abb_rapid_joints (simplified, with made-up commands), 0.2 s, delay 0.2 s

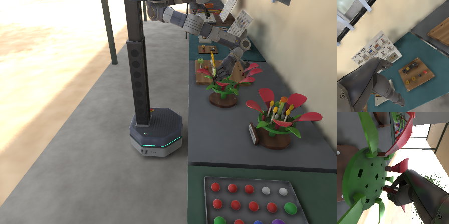R joints 41 83 -115 44 62 -112 75, 431 -512 977, -75 -4 -66, 2 -100 3, 2, tips 16 35 124, 16 60 125, 7 45 63, -10 43 56, -22 41 51. L joints -17 99 81 122 -66 -102 -102, 371 371 1112, -1 0 -100, -100 0 1, 96, tips 15 12 123, 21 -106 124, 4 -106 125, -13 -107 122, -28 -104 102. Torso joints 648. Base. Camera 272 -1591 1519, -8 81 -58, 100 9 -2
T_ROB_R: MoveAbsJ [40.8,83.1,-115.0,43.9,62.4,-111.6,74.6], v10, fine, tool0;
T_ROB_R: g_MoveTo 2.4;
T_ROB_R: Set_thumb [16.0,35.1,123.9];
T_ROB_R: Set_index [15.5,60.1,125.2];
T_ROB_R: Set_middle [6.5,44.8,63.1];
T_ROB_R: Set_ring [-10.2,43.3,55.6];
T_ROB_R: Set_little [-21.7,41.4,51.0];
T_ROB_L: MoveAbsJ [-17.0,99.0,81.5,122.5,-66.3,-101.6,-101.9], v10, fine, tool0;
T_ROB_L: g_MoveTo 96.0;
T_ROB_L: Set_thumb [15.1,12.0,123.1];
T_ROB_L: Set_index [21.1,-105.7,124.2];
T_ROB_L: Set_middle [4.0,-106.2,125.3];
T_ROB_L: Set_ring [-12.5,-106.9,121.5];
T_ROB_L: Set_little [-28.1,-104.4,102.2];
Set_torso [648.1];
Set_base [0.0,0.0,0.0];

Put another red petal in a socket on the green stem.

T_ROB_R: MoveAbsJ [41.8,83.8,-116.6,47.5,62.8,-109.9,75.0], v80, fine, tool0;
T_ROB_R: g_MoveTo 0.0;
T_ROB_R: Set_thumb [16.4,44.5,120.8];
T_ROB_R: Set_index [17.4,48.9,121.4];
T_ROB_R: Set_ring [-10.5,42.8,55.8];
T_ROB_R: Set_little [-21.0,40.5,51.7];
T_ROB_L: MoveAbsJ [-17.0,98.9,81.7,122.5,-66.1,-101.4,-101.9], v10, fine, tool0;
Set_torso [649.3];
Set_base [-0.2,-0.2,0.0];
